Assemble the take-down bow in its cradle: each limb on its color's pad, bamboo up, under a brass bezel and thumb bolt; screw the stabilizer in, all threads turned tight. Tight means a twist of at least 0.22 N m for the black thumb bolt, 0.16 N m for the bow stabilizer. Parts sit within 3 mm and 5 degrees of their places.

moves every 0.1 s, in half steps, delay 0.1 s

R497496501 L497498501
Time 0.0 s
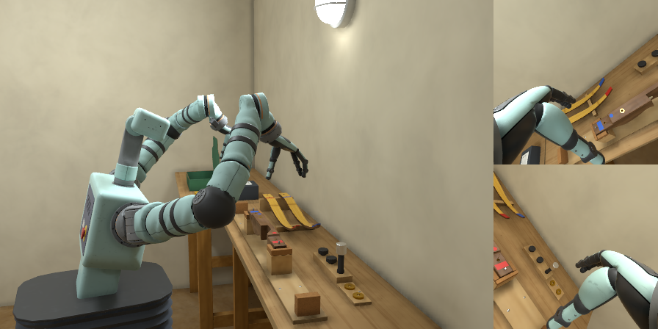C511 R528559533500600500592500539080t513490603i518589604m503590605e484564473 L491562632500600500408500461081t513510603i518411604m503410605e426542679

R496490500e499492502 L496490500e494490498
R492474499501500498500e490476498 L492474499501500498500e481466493
R490456498e486458497 L490458498e475446488
R490446498e487446499 L490446498e475440486
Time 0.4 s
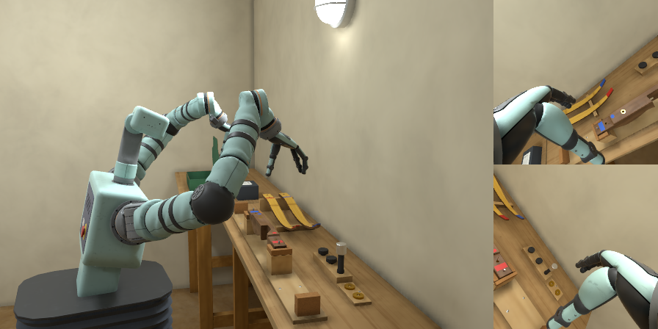C511 R528556533501600500592499539080t513490603i518589604m503590605e483561472 L491559631500600500408500461081t513510603i518411604m503410605e424538678

R491444501e492444503 L492444499e480440486
R497450503e492448503 L497452501e485448488
R501456503e493452502 L501458503e489452489
R501460503e493454502 L503460503e490454492
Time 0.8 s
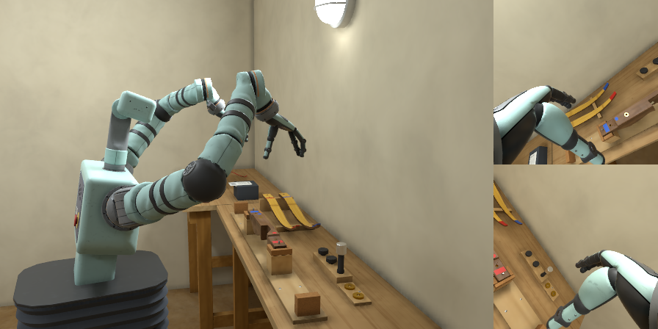C511 R527543533500600500592499539080t513490603i518589604m503590605e480546472 L490546631500600500408500461081t513510603i518411604m503410605e418522674

R501456503e493452502 L501458503e488454491
R499458502e493454502 L499460504e490456492
R499466502e494458500 L499468504e494460493
R500480504500500500500e494466498 L499480502e497470497
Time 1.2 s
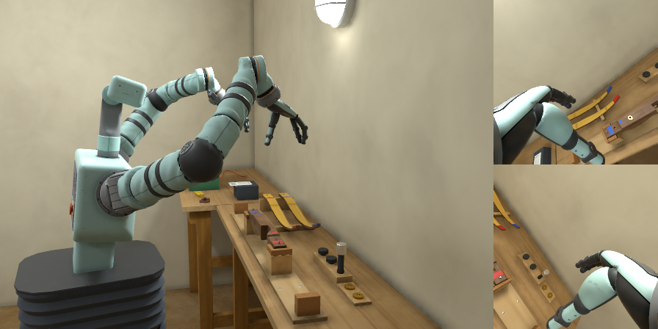C511 R528535533500600500592499539080t513490603i518589604m503590605e478536472 L491538631500600500408500461081t513510603i518411604m503410605e415512672

R501494503 L501494503499500502500e501488498
R501500503
hold
hold
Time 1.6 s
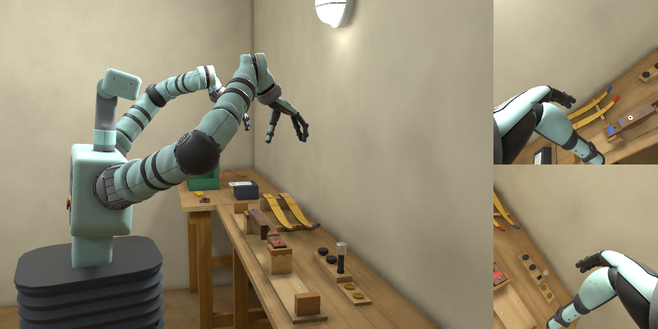C511 R529535533500600500592500539080t513490603i518589604m503590605e477534472 L491538632499600500408499461081t513510603i518411604m503410605e415510671

hold
B502499498
B512495489
B525490476
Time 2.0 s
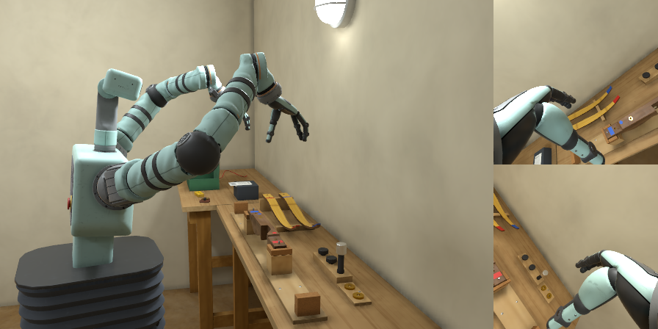C511 R528534531501600500593499538080t513490603i518589604m503590605e478534471 L493537630500600500407500462081t513510603i518411604m503410605e419510671

R513504499499500502500 B537484464
B545480457
B548479455
B545481458
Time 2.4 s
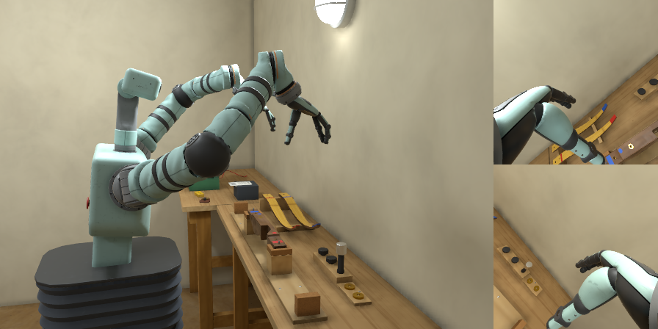C511 R546535514500600500596500526080t513490603i518589604m503590605e486534460 L523538617499600500404499474081t513510603i518411604m503410605e451510666

B536485466
B522491478
hold
hold
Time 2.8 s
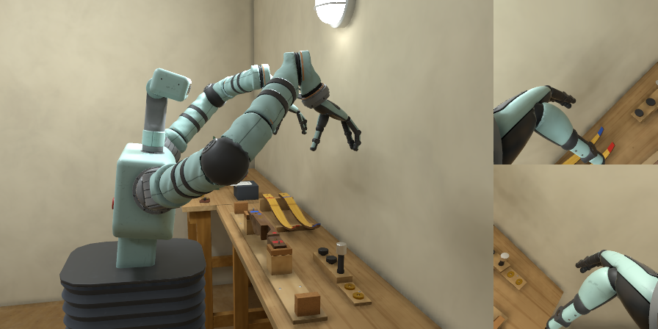C511 R554536502499600500598500519080t513490603i518589604m503590605e489534453 L538538606499600501402499480081t513510603i518411604m503410605e468510662

hold
hold
hold
L510502497500500500500
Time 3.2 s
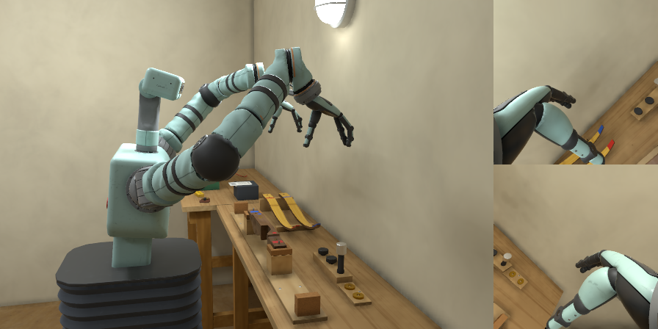C511 R551534503500600500598500520080t513490603i518589604m503590605e489534453 L535538607499600500402499480081t513510603i518411604m503410605e469510661

L500498500
hold
hold
hold
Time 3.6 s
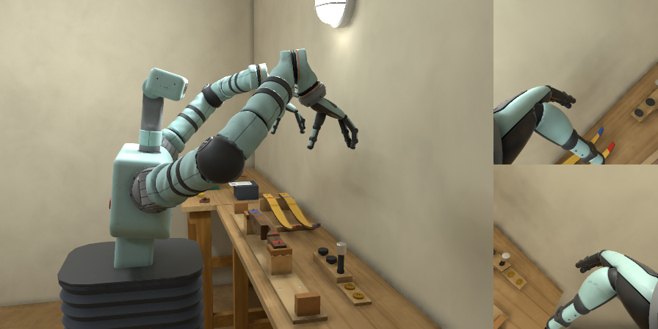C511 R552535502500600500598500520080t513490603i518589604m503590605e489534453 L536538607500600500402500480081t513510603i518411604m503410605e469510662

R495506496 L499508513t500497501i500503501m500504500
R494520489 L501520524t500491501i500509501m500510500
R484536481 L499536540t500488501i500511501m500512500
R474548473 L494550558i500509500m500506500
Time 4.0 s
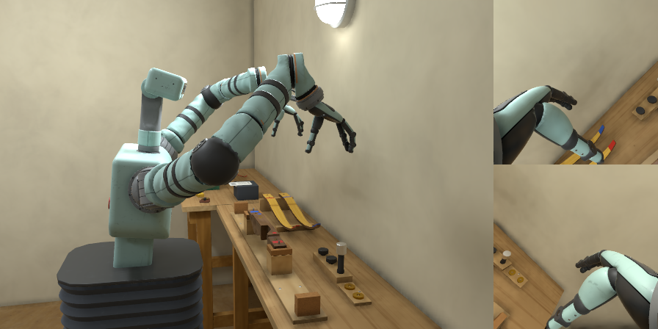C511 R551538501500600500598500520080t513490603i518589604m503590605e487535451 L536541610500600500402500480074t513504605i518418606m503417605e468511664

R467560463 L490560574t500489501i500506501m500503500
R463570457 L492568581t500499500i500501500m500502500
R462576455 L495572584t500495500i500502500
R466576456 L497572583t501480498i500512500m500507500
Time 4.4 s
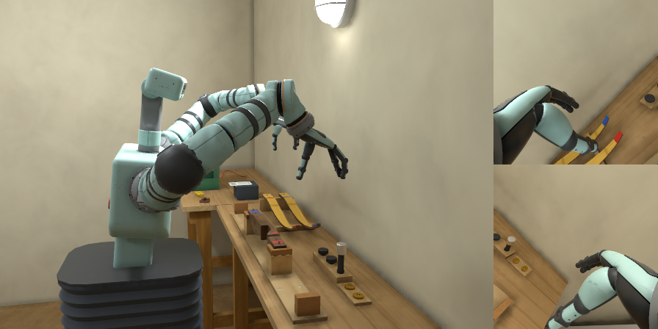C511 R543556491501600500598500520080t513490603i518589604m503590605e466536442 L535558628500600500402500481059t513495605i518425606m504423605e462523680

R470566460 L497572583t500501499i500501499m500502500
R475556466 L497572583
R479540477 L496572582m500499500
R486522486 L496572580
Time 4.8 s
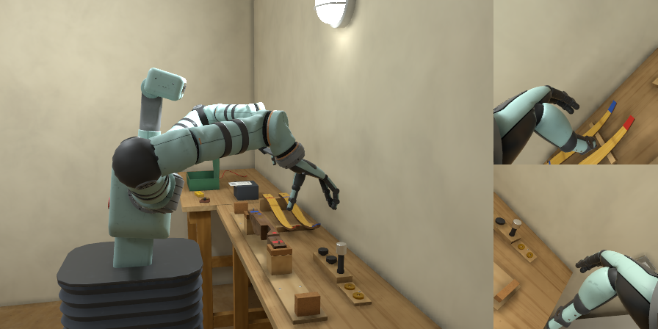C511 R538568484500600500598500520080t513490603i518589604m503590605e454534441 L535572644500600500402500480054t513493604i518427605m504425605e456531688

R492508493 L496572582t500502500
L496572582
R497498501 L496570580
L496570580
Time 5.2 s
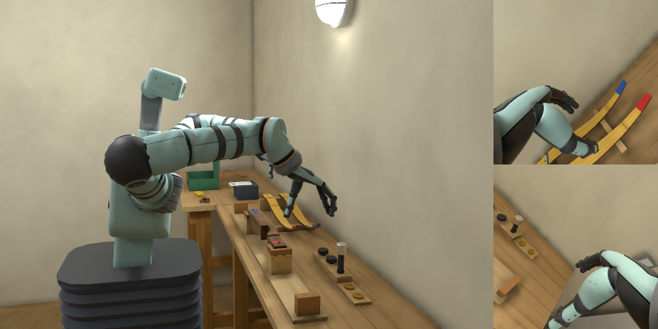C511 R537570482500600500598500520080t513490603i518589604m503590605e450533441 L534589662500600500402500481058t513496604i518426605m504425605e447539694

L494572580
L494570580
L496570580
L496570580
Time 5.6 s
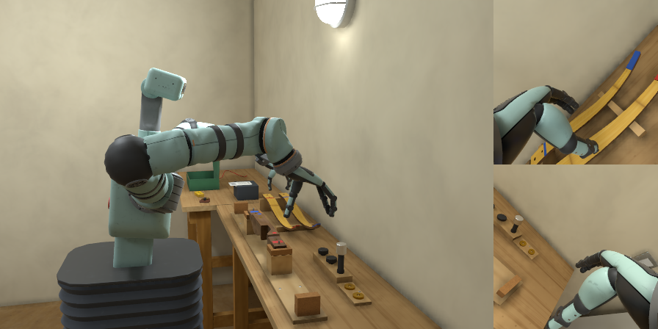C511 R537570483500600500598500520080t513490603i518589604m503590605e450533441 L534607682500600500402500481058t513496604i518426605m504425605e441547698

L497566574e499518504
L497556563
L497538546
L497524529
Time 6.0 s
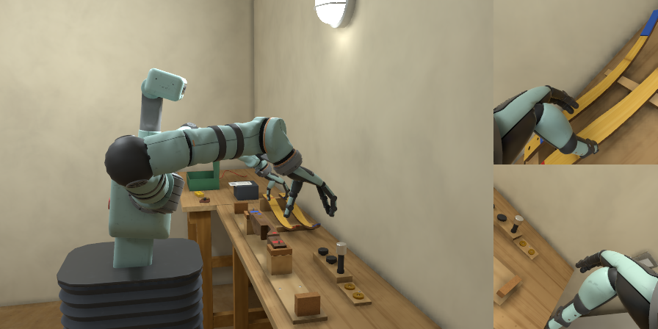C511 R537570483500600500598500520080t513490603i518589604m503590605e451533441 L534619695500600500402500481058t513496604i518426605m504425605e441550698

L497510514
hold
hold
hold
hold
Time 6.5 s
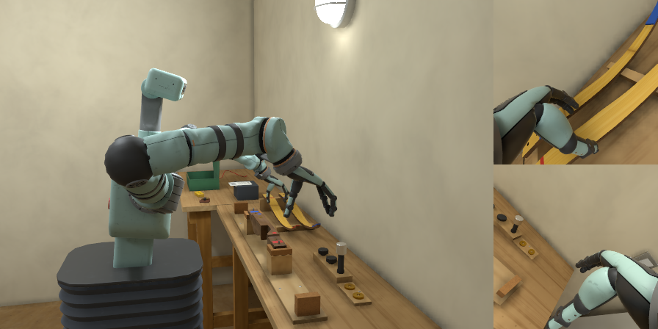C511 R537570483500600500598500520080t513490603i518589604m503590605e451533441 L533622698500600500402500480058t513496604i518426605m504425605e441551699

hold
R496496499 L499494497
R496494499
hold
hold
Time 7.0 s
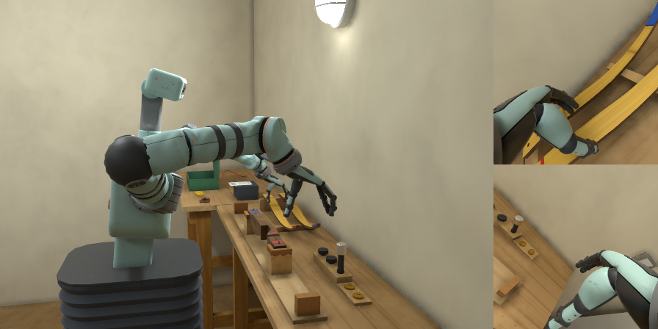C511 R537570483500600500598500520080t513490603i518589604m503590605e450533441 L533621697500600500402500480058t513496604i518426605m504425605e441551699

R498498499 L498496499
L498498499
L498504499
L498514499
L499528497
L499538497
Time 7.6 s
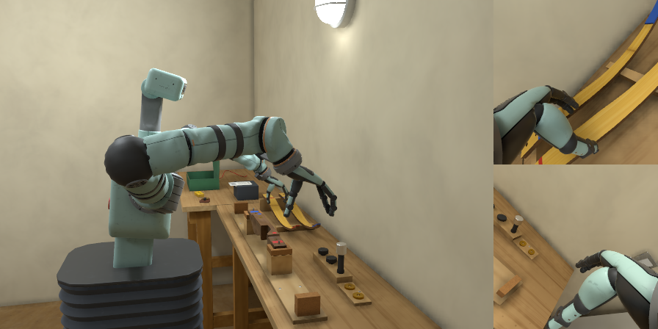C511 R537570483500600500598500520080t513490603i518589604m503590605e450533441 L533623697500600500402500480058t513496604i518426605m504425605e442552699

L498536499
L498530499
L498520499
L498508499
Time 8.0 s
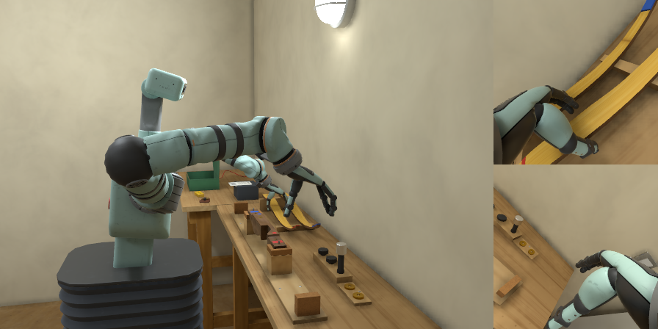C511 R537570483500600500598500520080t513490603i518589604m503590605e450533441 L534631697500600500402500480058t513496604i518426605m504425605e444556699

L498502499
hold
hold
hold
Lt500494500i500506500m500505500
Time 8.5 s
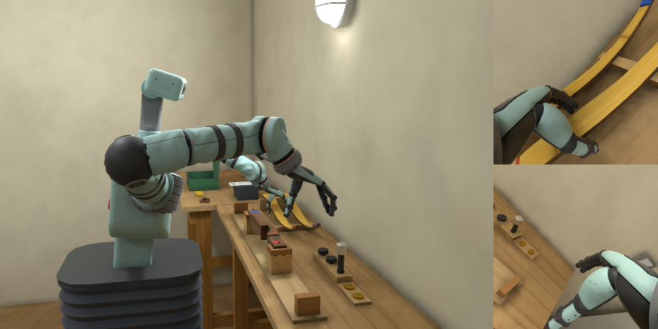C511 R537570483500600500598500520080t513490603i518589604m503590605e450533441 L534633697500600500402500480058t513496604i518426605m504425605e445556699

hold
Lt500494500i500506500m500505500
Lt500495500i500505500m500505500
Lt500495500i500505500m500505500
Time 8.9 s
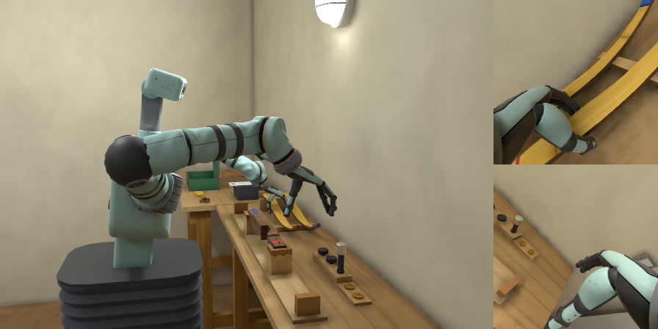C511 R537570483500600500598500520080t513490603i518589604m503590605e450533441 L534633697500600500402500480045t513490604i518433605m504432605e445556699

Lt500496500i500505500m500505500
Lt500496500i500505500m500505500
Lt500496500m500505500
Lt500499500i500499500m500505500
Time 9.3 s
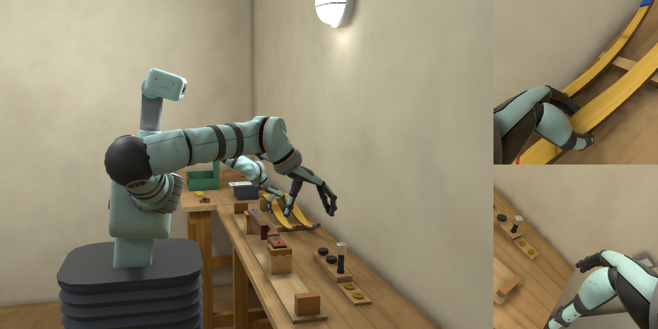C511 R537570483500600500598500520080t513490603i518589604m503590605e450533441 L534633697500600500402500480036t513486604i518438605m504438606e445556699

Lt500498500i500501500m500501500
Lt500491499i500506499m500502499
Lt501483497i500510498m500505498
Lt501482496i500510498m500506498
Lt501482496i499511498m500507498
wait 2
L498490499
L496482499
L497470497
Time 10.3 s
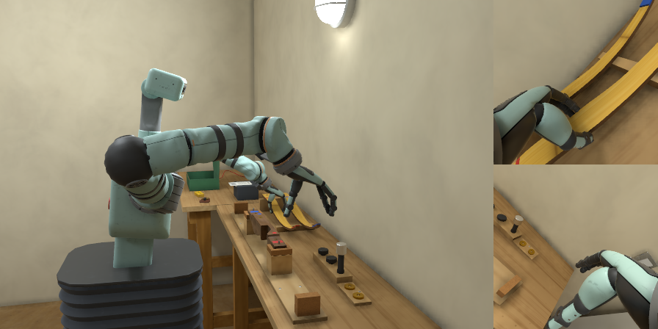C511 R537570483500600500598500520080t513490603i518589604m503590605e450533441 L534632697500600500402500480033t513484604i517439605m503438605e444556699

L498458493
L499448476
L499442459
L500440440
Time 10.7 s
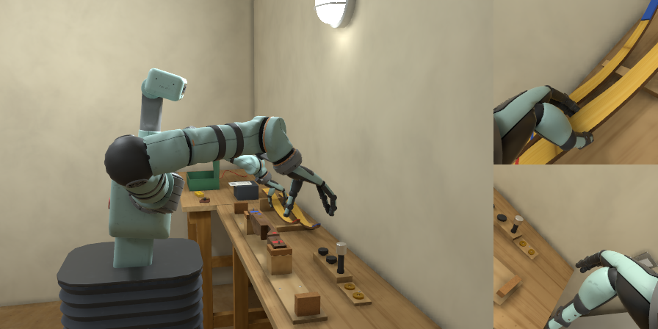C511 R537570483500600500598500520080t513490603i518589604m503590605e450533441 L534623693500600500402500480033t513484604i517439605m503438605e442552699

L499444422
L497454411e514478493
L493464403
L491472398
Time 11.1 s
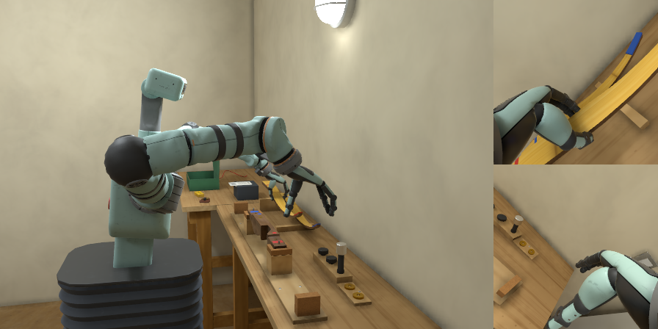C511 R537570483500600500598500520080t513490603i518589604m503590605e450533441 L534614679500600500402500480033t513484604i517439605m503438605e443548698

L489480397
L489484397
L489484397500500500500
L488482394
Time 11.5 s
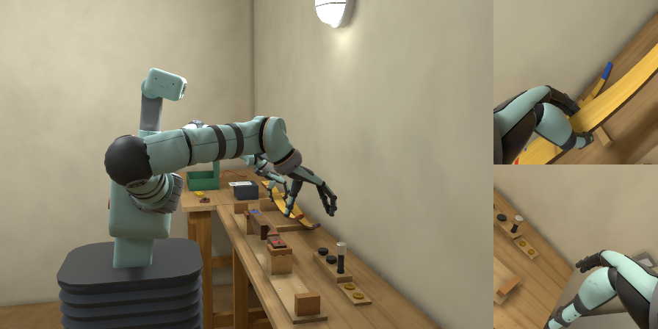C511 R537570482500600500598500520080t513490603i518589604m503590605e450533441 L532609656500600500402500480033t513484604i517439605m503438605e450547695

L488482394
L490484395
L492488396e576486450
L496490395e578484438
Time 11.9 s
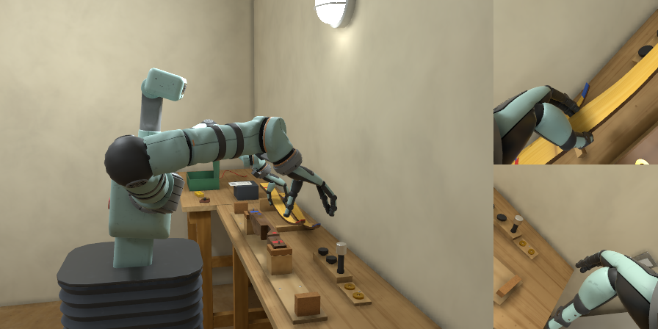C511 R537570482500600500598500520080t513490603i518589604m503590605e450533441 L530606630500600501402500480033t513484604i517439605m503438605e469545685

L499490394
L501494395
L502496396
L502496396
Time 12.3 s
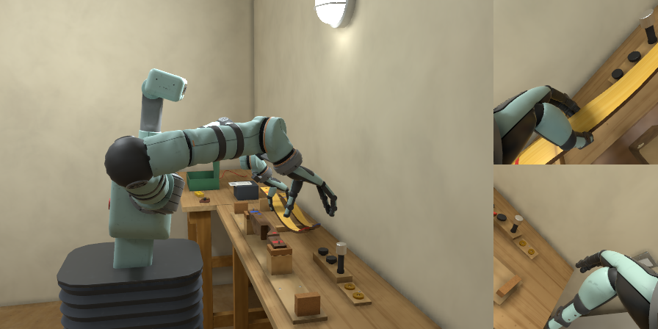C511 R537570482500600500598500520080t513490603i518589604m503590605e450533441 L530605607500600501402500480033t513484604i517439605m503438605e485542668

L502494396
L502496397
L502496396
L504496396
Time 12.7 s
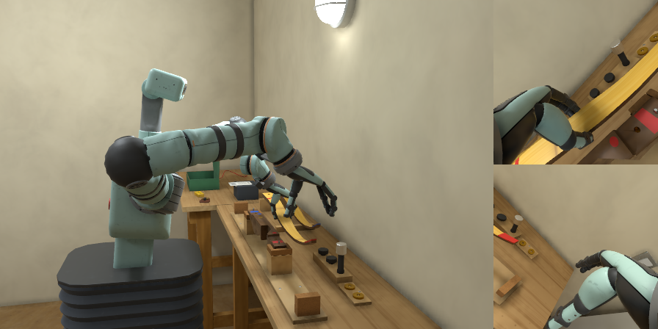C511 R537570482500600500598500520080t513490603i518589604m503590605e450533441 L531605583500600501402500480033t513484604i517439605m503438605e495540646

L504498398
L505504399
L507508402
L507512410
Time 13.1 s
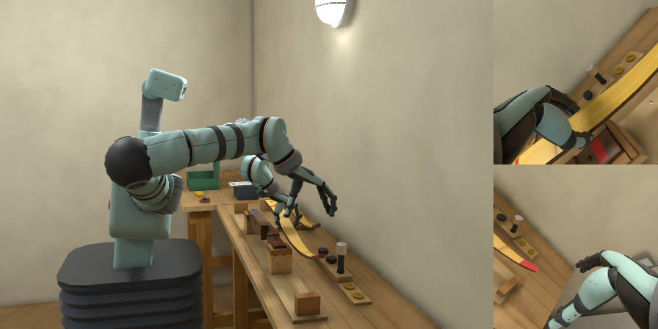C511 R537570482500600500598500520080t513490603i518589604m503590605e450533441 L533606563500600501402500480033t513484604i517439605m503438605e499541629

L509514424496502499500
L506510446
L504506469
L501502487
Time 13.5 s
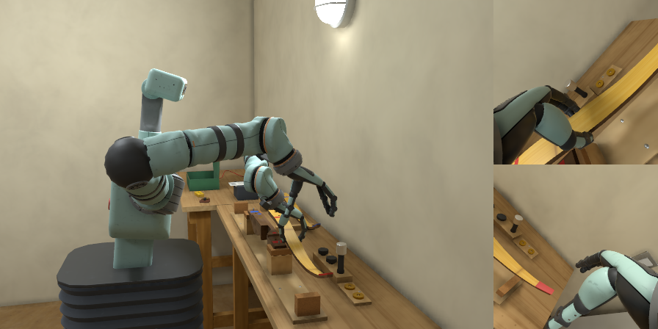C511 R537570482500600500598500520080t513490603i518589604m503590605e450533441 L535609546499600501402500480033t513484604i517439605m503438605e499546613

hold
L499496502
hold
L497496501
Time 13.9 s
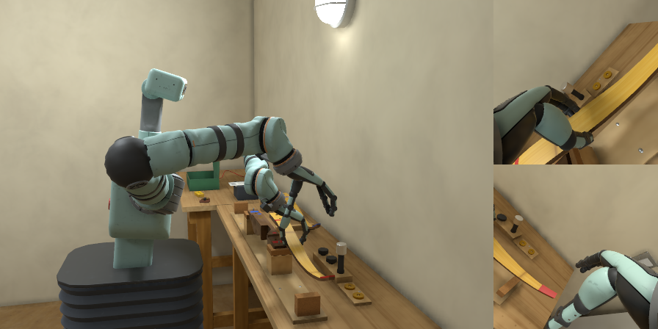C511 R537570482500600500598500520080t513490603i518589604m503590605e450533441 L535610544500600500402500481033t513484604i517439605m503438605e499547611

L495500496
L494504489
L494512478499500497500
L493518469
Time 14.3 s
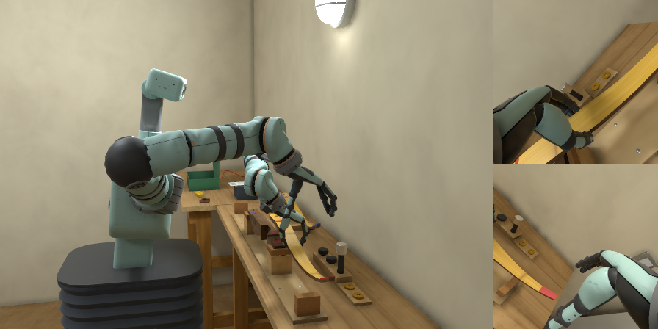C511 R537570482500600500598500520080t513490603i518589604m503590605e450533441 L535611542500600500402500481033t513484604i517439605m503438605e499547610

L492520465498500499500
L492520467
L494518476
L495514485
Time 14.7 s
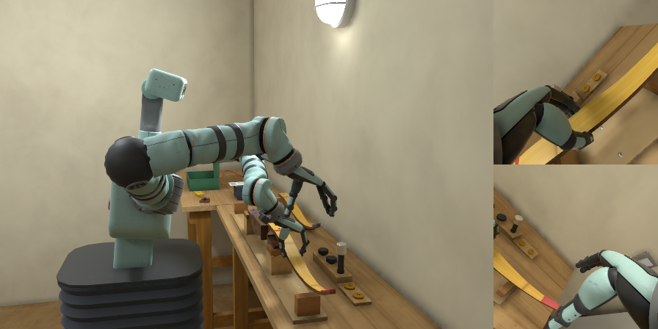C511 R537570482500600500598500520080t513490603i518589604m503590605e451533441 L534617534500600499402500481033t513484604i517439605m503438605e497553601

L497510492
L497506497
hold
hold
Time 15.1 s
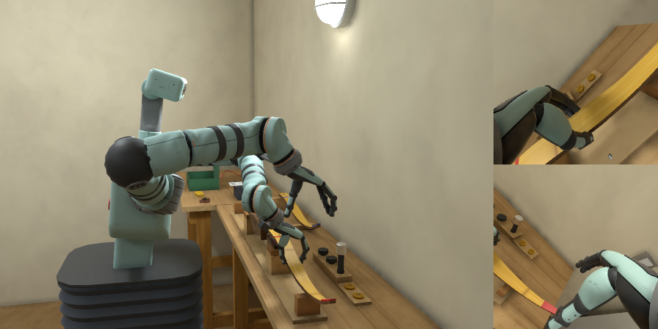C511 R537570482500600500598500520080t513490603i518589604m503590605e451533441 L534619532501600499402500481033t513484604i517439605m503438605e497554600

hold
hold
hold
L498496506
hold
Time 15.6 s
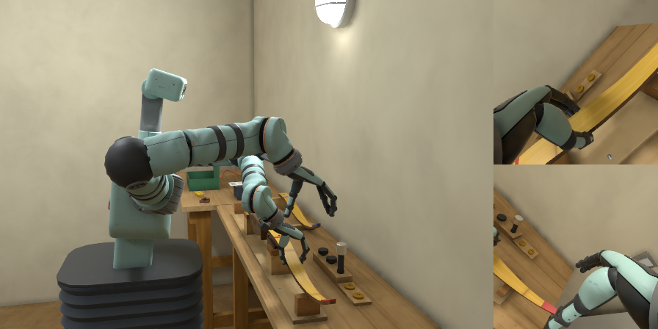C511 R537570482500600500598500520080t513490603i518589604m503590605e451533441 L534619532501600499402500481033t513484604i517439605m503438605e497554600

hold
hold
L497498501
L496502500
L495504502
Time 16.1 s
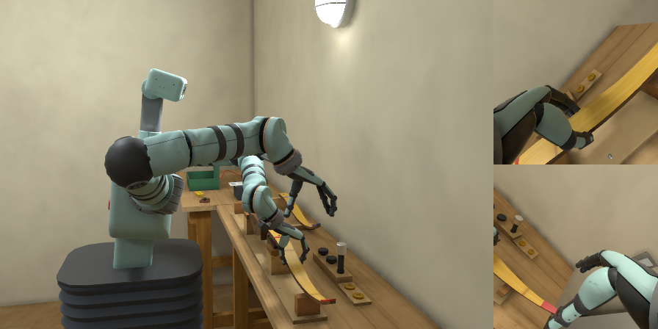C511 R537570482500600500598500520080t513490603i518589604m503590605e450533441 L534620533501600499402500481033t513484604i517439605m503438605e497555600

L497504503
L499502504
L499502504
L497500501
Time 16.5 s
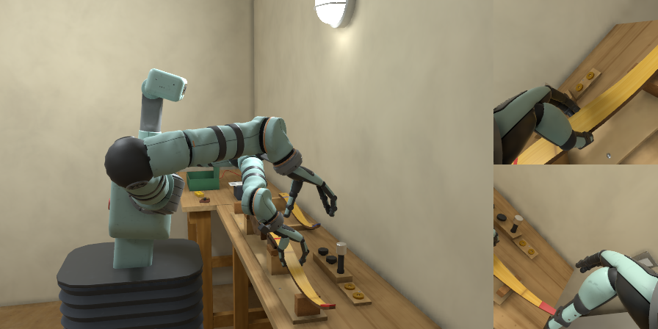C511 R537570482500600500598500520080t513490603i518589604m503590605e451533441 L534622533501600499402501481033t513484604i517439605m503438605e497556600

L496500499
L497498497
hold
L497498501
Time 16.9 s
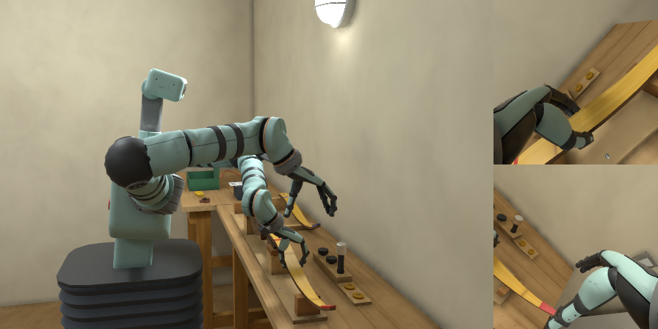C511 R537570482500600500598500520080t513490603i518589604m503590605e451533441 L534622532501600499402500481033t513484604i517439605m503438605e497556599

L496498505
L496498505
L498498506
L497500503
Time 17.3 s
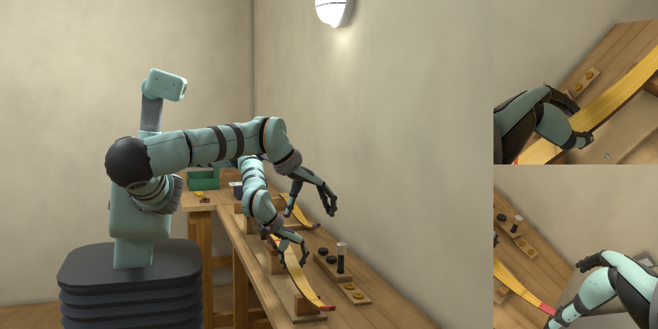C511 R537570482500600500598500520080t513490603i518589604m503590605e451533441 L534622532501600499402501481033t513484604i517439605m503438605e497556600

L497500501
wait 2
L497498501t500487497i500509498m500505499
Lt500495500i500503500m500502500
Lt500501500i500499500m500499500
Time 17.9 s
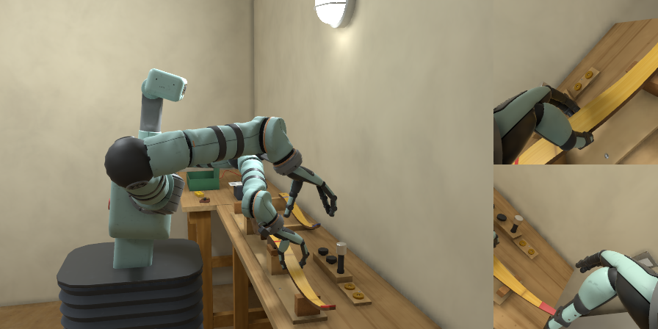C511 R537570482500600500598500520080t513490603i518589604m503590605e451533441 L534623532501600499402501481036t513486605i517437605m503437606e497557599

Lt500501500i500499500m500499500
Lt500501500i500498500m500498500
Lt500502500i500498500m500497500
Lt500505500i500494500m500494500
Lt500510500i500490500m500490500
Lt500508500i500491500
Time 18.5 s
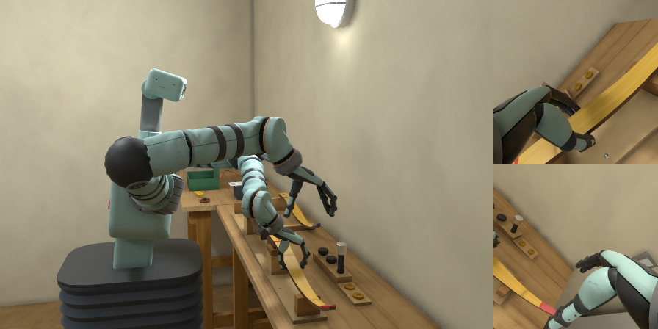C511 R537570482500600500598500520080t513490603i518589604m503590605e451533441 L534623532501600499402500481048t513491605i517431605m503431606e497557599

hold
hold
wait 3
L497494501
L497492501
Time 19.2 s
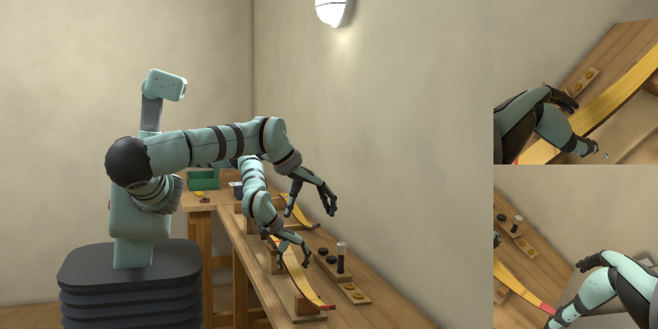C511 R537570482500600500598500520080t513490603i518589604m503590605e451533441 L534623532501600499402500481057t513496605i517426605m503426606e497557599

L497488503
L498476506
L498462510
L499448525
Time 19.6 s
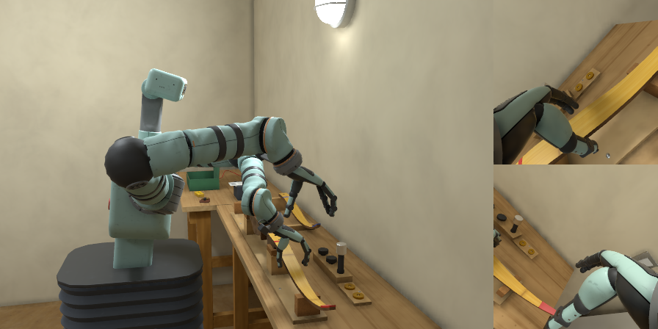C511 R537570482500600500598500520080t513490603i518589604m503590605e451533441 L534620533501600499402500481057t513496605i517426605m503426606e497554601

L499440540502500501500
L501442563502498501500
L503452585502498501500
L503466600
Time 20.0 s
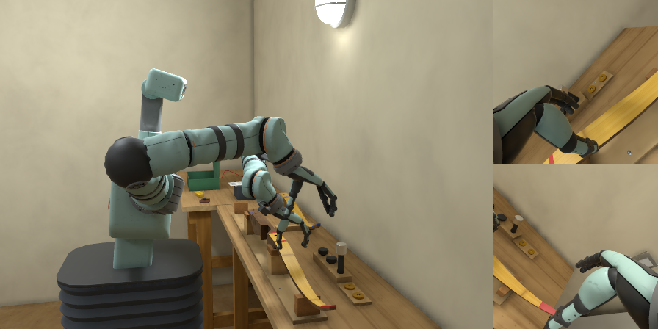C511 R537570482500600500598500520080t513490603i518589604m503590605e451533441 L534609541501600499402501480057t513496605i517426605m503426606e498546609

L505482607
L506492610e498498603
L507496612e492504602
L507496612e484504601
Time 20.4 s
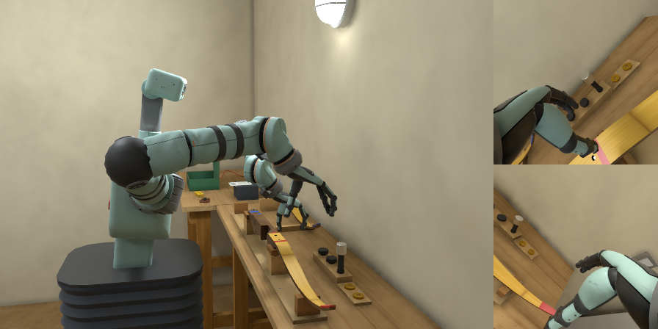C511 R537570482500600500598500520080t513490603i518589604m503590605e450533441 L536605563501600499402501480057t513496605i517426605m503426606e499542631

L505496612e476504600
L505496612e469506595
Re505506498 L505498612e463512595
L507496612
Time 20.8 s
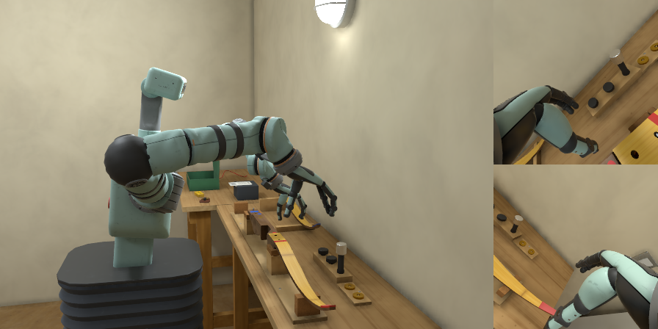C511 R537570482500600500598500520080t513490603i518589604m503590605e450532441 L537604588501600499402501480057t513496605i517426605m503426606e493543654

L507496612
L508496611
L508498611
L511502610
